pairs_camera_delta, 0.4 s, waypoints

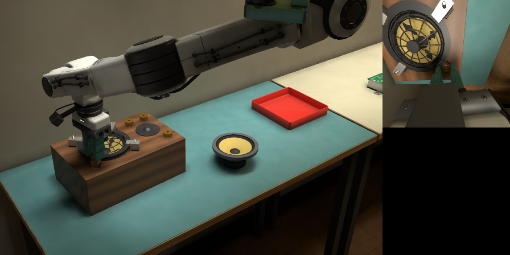R -250 66 1237, 0 86 52, 74 35 -57, 23. Base. Camera 1650, 0 -86 -51

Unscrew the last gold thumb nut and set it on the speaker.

position x=+0 y=+0 z=+0 rotation rx=+0.2 ry=-47.8 rz=-28.6 grip=-10 | base forward=+0 left=+0 turn_left=+0.0
